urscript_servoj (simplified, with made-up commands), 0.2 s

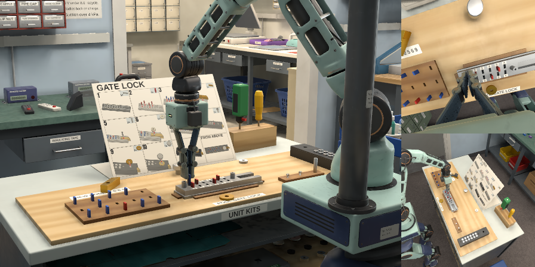R joints -45 28 -22 110 14 46 15, 436 208 951, -1 0 -100, 0 -100 0, 4. Torso joints 375. Base. Camera -841 912 1395, 84 -49 -23, -50 -86 0
servoj([-0.7806, 0.4836, -0.3811, 1.9137, 0.2511, 0.7954, 0.2570])
rq_move(248)
set_torso([0.375])
set_base([0.000, 0.000, 0.0000])

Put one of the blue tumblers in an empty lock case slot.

servoj([-0.7760, 0.4947, -0.3759, 1.9173, 0.2568, 0.7807, 0.2522])
rq_move(255)
